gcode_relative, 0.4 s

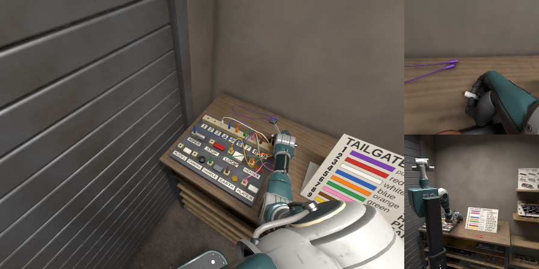R 464 -619 846, 49 2 -87, 5 -100 1, 1, tips 17 35 105, 19 57 108, 7 44 68, -10 40 61, -21 40 55. Base. Head -25 52. Camera 120 -37 1594, 56 -26 -79, -42 -91 0

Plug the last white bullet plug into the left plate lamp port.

G91 G1 X0.6 Y-0.1 Z0.1 A0.0 B0.0 C0.0 S0.0
M100 (middle) 0.1 0.1 -4.2
M100 (ring) 0.1 0.9 -3.9
M100 (little) -0.5 1.0 -2.4
